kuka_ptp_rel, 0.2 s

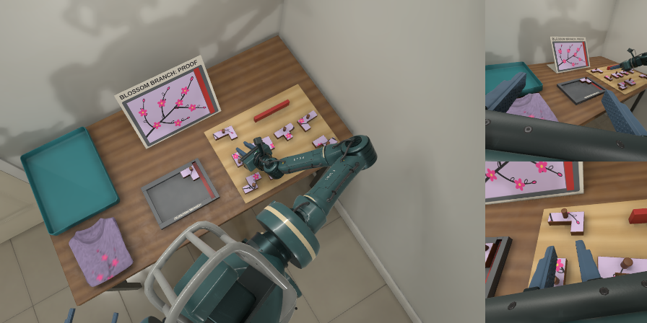R joints 66 87 -114 123 -20 -39 -72, 413 -382 94, 81 -2 -58, -2 -100 0, 29. L joints -32 14 61 131 -59 84 -67, 261 327 287, 67 -74 -8, -74 -66 -11, 110. Torso joints 415. Base. Camera 37 -42 1349, 25 -23 -94, -67 -74 0

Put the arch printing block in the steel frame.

R: PTP_REL {A1 -1.07, A2 5.69, A3 0.51, A4 -1.32, A5 -1.19, A6 4.15, A7 1.80}
R: GRIP(29.1)
